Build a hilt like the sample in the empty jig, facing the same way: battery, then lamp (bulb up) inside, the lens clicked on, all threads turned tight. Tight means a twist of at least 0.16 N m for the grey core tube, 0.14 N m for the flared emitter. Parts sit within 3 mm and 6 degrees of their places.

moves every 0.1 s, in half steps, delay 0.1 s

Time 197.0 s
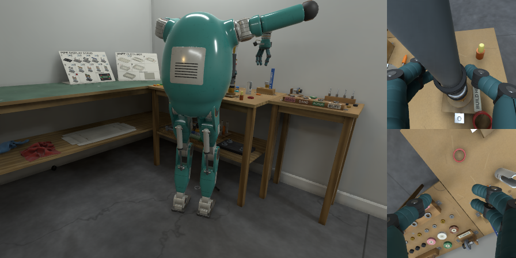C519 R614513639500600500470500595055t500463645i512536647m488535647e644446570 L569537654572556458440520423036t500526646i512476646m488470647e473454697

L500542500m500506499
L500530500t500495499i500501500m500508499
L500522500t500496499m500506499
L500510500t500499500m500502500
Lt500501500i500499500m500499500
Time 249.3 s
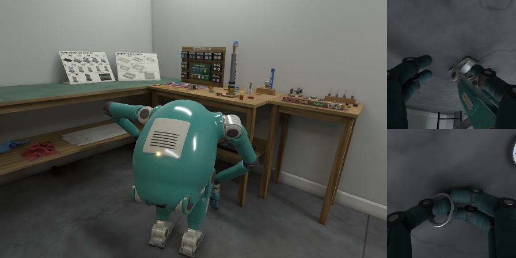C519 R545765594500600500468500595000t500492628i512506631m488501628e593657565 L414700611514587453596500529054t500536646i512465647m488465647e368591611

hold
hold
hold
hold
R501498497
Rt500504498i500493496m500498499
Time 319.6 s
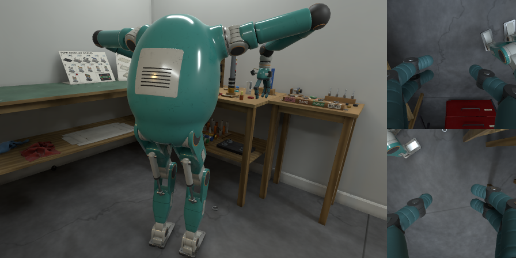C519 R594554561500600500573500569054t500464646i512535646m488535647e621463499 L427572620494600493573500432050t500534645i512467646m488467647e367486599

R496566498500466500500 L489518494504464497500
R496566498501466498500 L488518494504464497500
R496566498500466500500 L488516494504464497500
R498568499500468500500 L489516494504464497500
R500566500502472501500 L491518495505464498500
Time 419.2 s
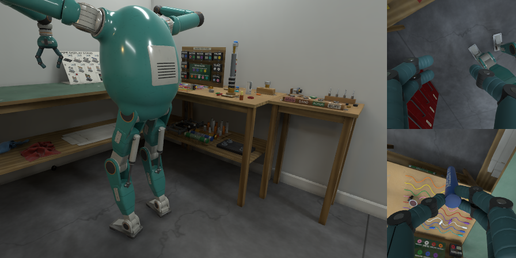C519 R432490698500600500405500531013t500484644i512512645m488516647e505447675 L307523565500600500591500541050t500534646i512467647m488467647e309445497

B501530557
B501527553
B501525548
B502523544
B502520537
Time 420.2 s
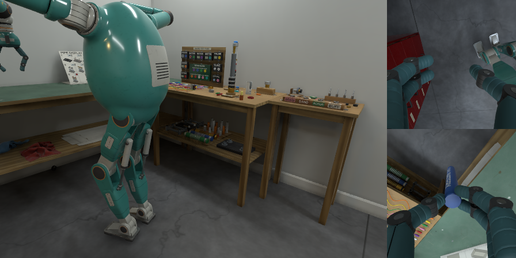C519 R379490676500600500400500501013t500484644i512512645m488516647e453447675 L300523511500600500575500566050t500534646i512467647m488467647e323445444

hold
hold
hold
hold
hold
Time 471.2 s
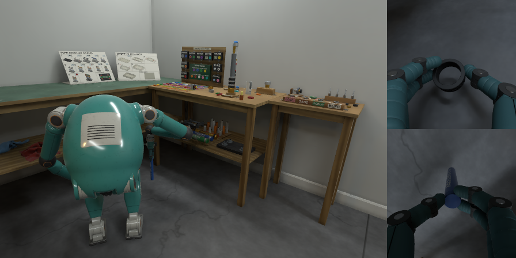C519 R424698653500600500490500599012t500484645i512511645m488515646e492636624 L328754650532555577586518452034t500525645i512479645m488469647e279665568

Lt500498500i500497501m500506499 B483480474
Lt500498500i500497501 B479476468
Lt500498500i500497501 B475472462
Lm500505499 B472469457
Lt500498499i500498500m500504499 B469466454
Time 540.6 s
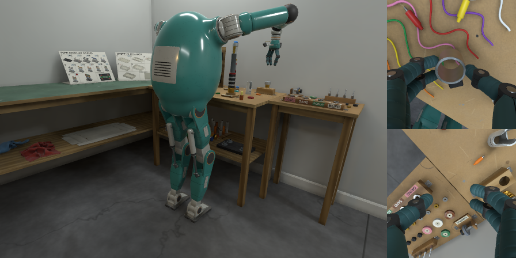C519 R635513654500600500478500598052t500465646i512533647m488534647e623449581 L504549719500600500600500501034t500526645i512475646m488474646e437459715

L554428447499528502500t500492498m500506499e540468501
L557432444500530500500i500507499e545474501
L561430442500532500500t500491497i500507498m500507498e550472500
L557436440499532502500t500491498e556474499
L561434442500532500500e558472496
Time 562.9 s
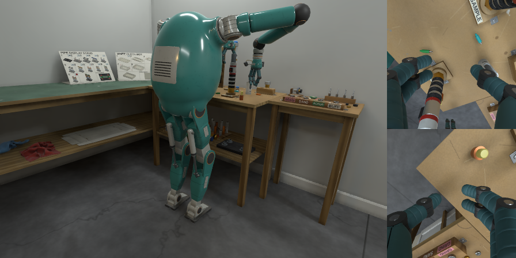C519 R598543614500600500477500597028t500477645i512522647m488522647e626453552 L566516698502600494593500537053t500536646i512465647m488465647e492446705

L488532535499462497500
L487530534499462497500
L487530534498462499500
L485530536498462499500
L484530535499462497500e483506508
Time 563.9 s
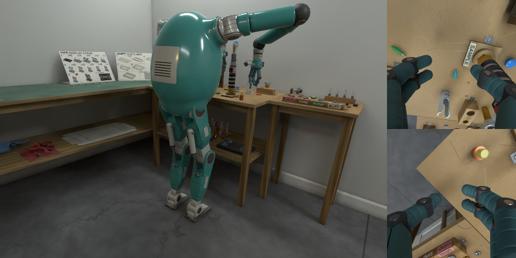C519 R598543614500600500477500597028t500477645i512522647m488522647e626453552 L558532717508600495545500589053t500536646i512465647m488465647e483452710

L479530532501462498500
L479530532501462498500
L477530530499462497500
L477530530499462497500
L477528530499462497500
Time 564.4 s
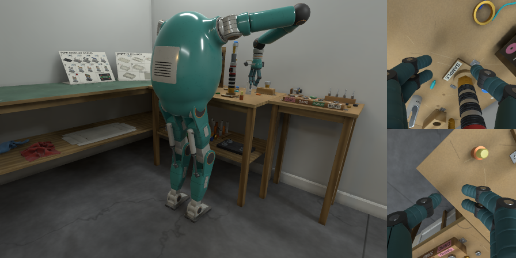C519 R598543614500600500477500597028t500477645i512522647m488522647e626453552 L552540725511599499512500599053t500536646i512465647m488465647e478455713

L477530530501462498500
L477532530501462498500
L476534532501462498500
L473538537501462498500
L468548541499464497500e489518505
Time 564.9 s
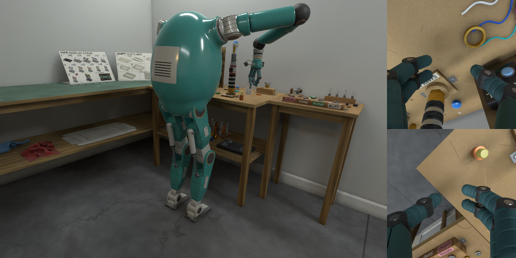C519 R598543614500600500477500597028t500477645i512522647m488522647e626453552 L545549734512599503476500597053t500536646i512465647m488465647e474459714

L466556544499468497500
L473554537501478498500
L481546525
L492526512
L498508503500500500500
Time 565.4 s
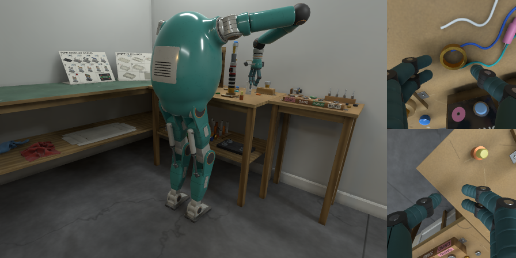C519 R598543614500600500477500597028t500477645i512522647m488522647e626453552 L538562743512599506457500590053t500536646i512465647m488465647e472465715

hold
hold
L499514502
L499528504
L501534503
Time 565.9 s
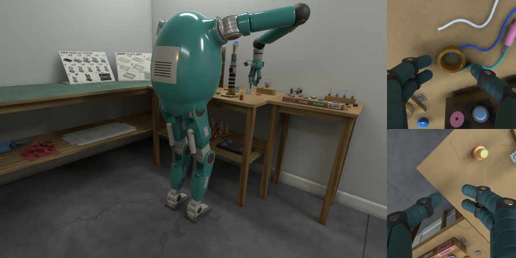C519 R598543614500600500477500597028t500477645i512522647m488522647e626453552 L538564743512599506457500590053t500536646i512465647m488465647e473467715

L502526501
L500516500
hold
hold
Lt500496500i500504500m500504500
Lt500495500i500505500m500505500
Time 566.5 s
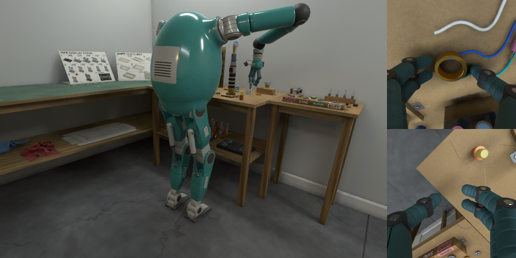C519 R598543614500600500477500597028t500477645i512522647m488522647e626453552 L538569744513599506457500590053t500536646i512465647m488465647e474471715

Lt500495500m500505500
Lt500494500i500505500m500505500
Lt500495500i500505500m500505500
Li500505500m500504500
Lt500500499i500505500m500501500
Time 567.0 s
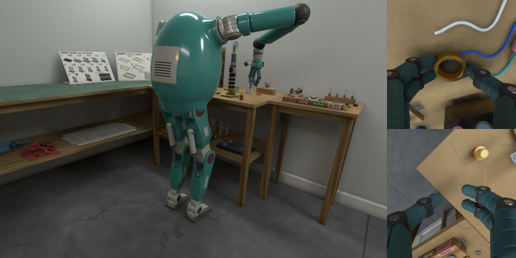C519 R598543614500600500477500597028t500477645i512522647m488522647e626453552 L538569743513599506457500590041t500529646i512470647m488471647e474471715

Lt500496499i500501500m500503499
Lt500492498i500502499m500506498
Lt500489497i500504499m500508498
L500498500i500505499
L501476498t500491498m500509498
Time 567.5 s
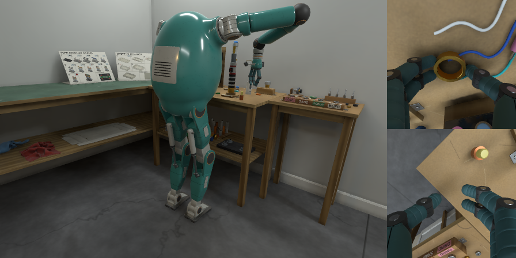C519 R598543614500600500477500597028t500477645i512522647m488522647e626453552 L538569744512599506457500590038t500527645i512472646m488471647e474471715

L504448493
L512422475500508500500
L516412455500516500500t500493498i500504499m500508498
L521410437500524500500t500494499i500503500m500507499
L523416429500532500500
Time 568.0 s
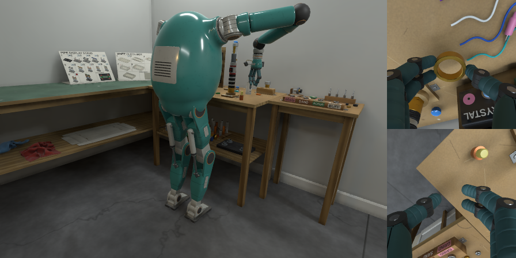C519 R598543614500600500477500597028t500477645i512522647m488522647e626453552 L541552737513599505464500593038t500527645i512472646m488472647e471461715

L527422424500536500500t500493498i500504499m500508498
L527428420499538502500t500491498i500505499
L527430420499538502500
L530428416499538502500t500493498i500503499m500507499e516456484
L530430416499538502500t500494498e518458483
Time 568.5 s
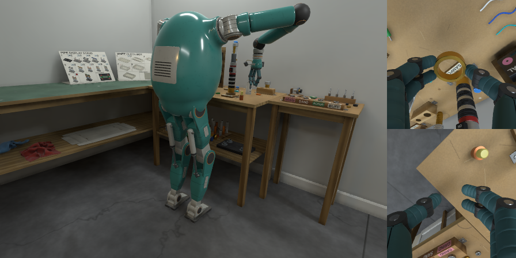C519 R598543614500600500477500597028t500477645i512522647m488522647e626453552 L548531716514599501497500600038t500527646i512472646m488472647e470448713

L530430416500540500500e521462483
L527432417499540502500
L528428418499538502500m500506499
L530430416500538500500
L530430416498538499500
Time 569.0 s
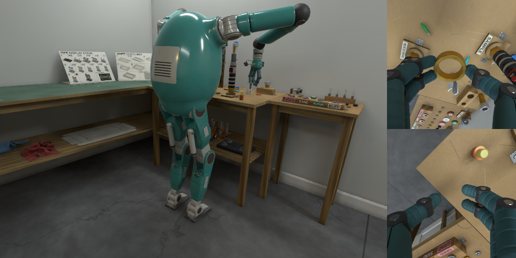C519 R598543614500600500477500597028t500477645i512522647m488522647e626453552 L556512693513599496533500594038t500527645i512472646m488472647e477437708

L530430416497538501500
L530432416499538502500
L531434415500536500500
L529438414500534500500
L527454417500524500500
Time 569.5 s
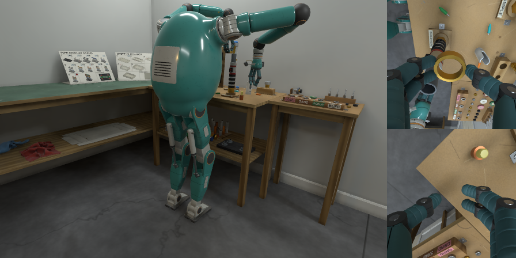C519 R598543614500600500477500597028t500477645i512522647m488522647e626453552 L564494671511599492563500577038t500527645i512472646m488472647e487430700

L525472423500516500500
L520502448
L511522473
L504522491497502501500
hold
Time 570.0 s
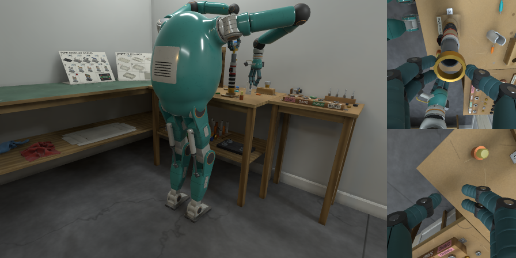C519 R598543614500600500477500597028t500477645i512522647m488522647e626453552 L569492656510599491571500570038t500527645i512472646m488472647e496428693

L500502500500500500500
hold
hold
L499510502e498498499
L499522502
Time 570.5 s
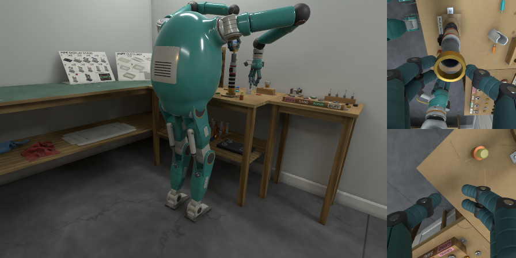C519 R598543614500600500477500597028t500477645i512522647m488522647e626453552 L569492656510599490571500570038t500527645i512472646m488472647e497428693

L500530500
L500538500
L502548501
L500560500
L500552500
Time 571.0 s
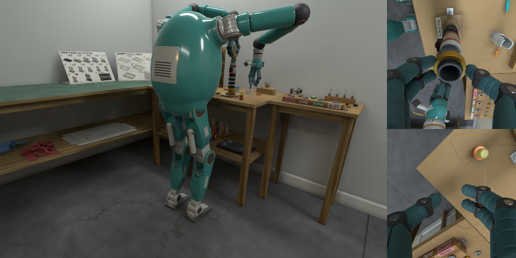C519 R598543614500600500477500597028t500477645i512522647m488522647e626453552 L569503656509599490571500570038t500527645i512472646m488472647e498431694

L500536500t500496499i500503500m500505499
L500518500t500499500i500501500m500502500
Lt500501500i500499500m500499500
Lt500502500i500498500m500498500
Lt500503500i500496500m500496500
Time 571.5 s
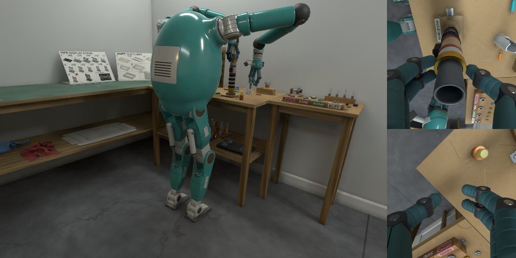C519 R598543614500600500477500597028t500477645i512522647m488522647e626453552 L568509656509599490571500570040t500528646i512471646m488471647e499435695

Lt500504500i500496500m500496500
Lt500504500
Lt500503500i500499500
R499500502 L500496500
R487502508500498500500 L500478500t500501500
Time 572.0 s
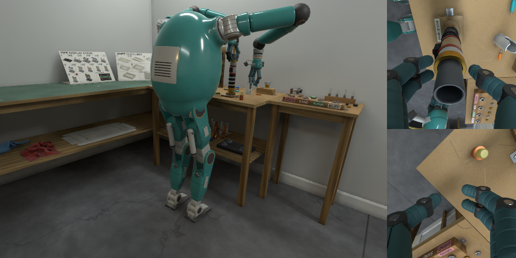C519 R598543614500600500477500597028t500477645i512522647m488522647e626453552 L568509656509599490571500570049t500533645i512467646m488467647e499435695

R473502518500494500500 L500454500
R457504529500484500500 L499434502
R448506535500476500500 L497428501t500501500i500499500
R448512535500474500500 L487440506500502500500
R457520529500476500500e500512565 L473460511500506500500
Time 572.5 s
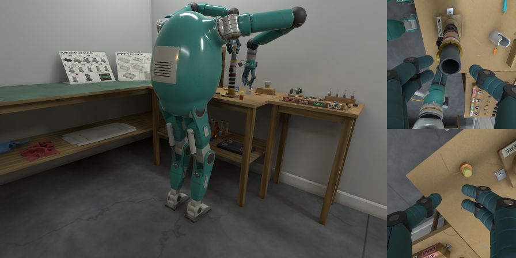C519 R588544620500600500465500594028t500477645i512522647m488522647e627455562 L568495656510599490571500570050t500534645i512467646m488467647e497430694

R472526517500484500500 L455486520502516501500e461490519
R487526508500492500500 L439504529503524502500
R496516502 L437512530503532502500
L438518528504536505500
L441518528504536505500
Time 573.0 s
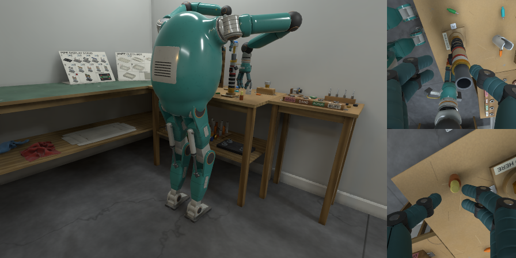C519 R583550623500600499455500590028t500477645i512522647m488522647e627458573 L554494663507599491584499554050t500534645i512467646m488467647e486428700

L442520526505536503500
L442520526503536502500
L442520529503536502500
L442520529505536503500
L442518526505536503500
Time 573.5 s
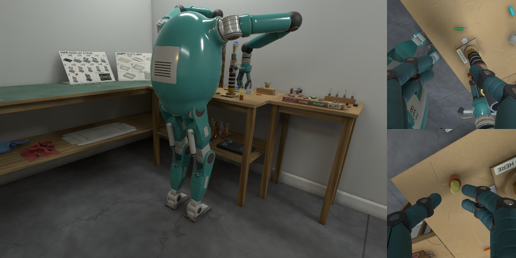C519 R583550623500600500456500590028t500477645i512522647m488522647e627458573 L538499670502600493597500523050t500534645i512467646m488467647e473432707

L442518526506536502500e446508512
L442520526504536501500e443508510
L442520526504534501500
L441522528504534501500
L439526529504534501500
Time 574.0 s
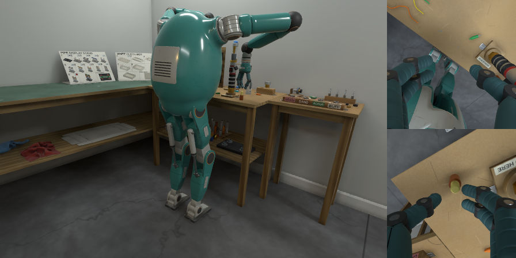C519 R583550623500600500456500590028t500477645i512522647m488522647e627458573 L522504677500600498600500490050t500534645i512467646m488467647e458436710

L442532526504530501500
L455536520503520499500
L471534514
L486522507502502501500
hold
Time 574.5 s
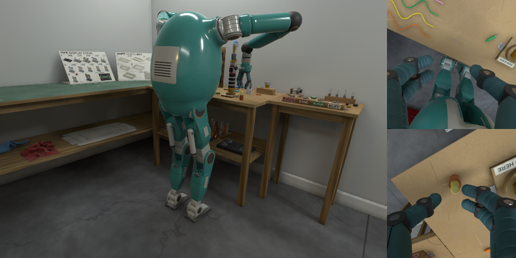C519 R583550623500600500456500590028t500477645i512522647m488522647e627458573 L510513682501600500596499472050t500534645i512467646m488467647e444441711

hold
hold
R496518502
R493534503
R494540501
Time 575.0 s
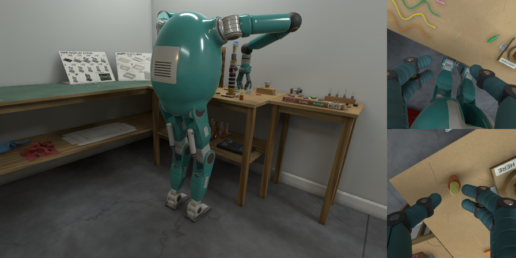C519 R582552624500600499455500590028t500477645i512522647m488522647e627459573 L510513682500600500596500472050t500534645i512467646m488467647e444441711

R499536502
R500522500
R500508500
hold
Rt500504500i500495500m500495500
Rt500505500i500494500m500494500
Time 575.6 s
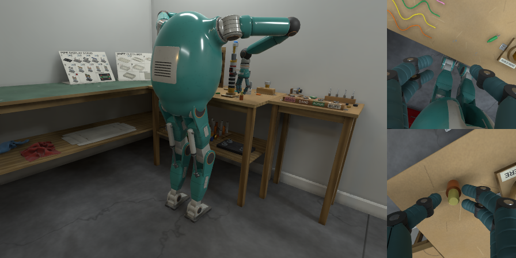C519 R582558624500600500456500590028t500477645i512522647m488522647e627464576 L510513682500600501596500472050t500534645i512467646m488467647e444441711

Rt500505500i500494500m500494500
Rt500505500i500494500m500494500
Rt500505500i500494500m500494500
Rt500505500i500494500m500494500
Rt500505500i500494500m500494500
